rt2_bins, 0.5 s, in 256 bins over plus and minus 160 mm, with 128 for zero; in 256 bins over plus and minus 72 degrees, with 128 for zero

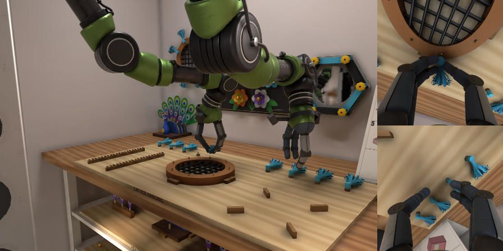R 578 -192 819, 14 16 -98, 67 71 21, 39, tips 0 -29 146, 12 27 147, -12 27 147. L 562 93 806, 3 -9 -100, -29 95 -9, 5, tips 0 12 144, 12 -11 146, -12 -9 146. Base. Camera -182 -543 1048, 70 70 -17, 70 -71 -2

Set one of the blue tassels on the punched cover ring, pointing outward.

0 153 100 126 121 133 188 177 128 128 128 128 128 128 128 128 128 128 128 128 128 128 128 255 128 128 128 128 128 128 128 128 128 128 128 128
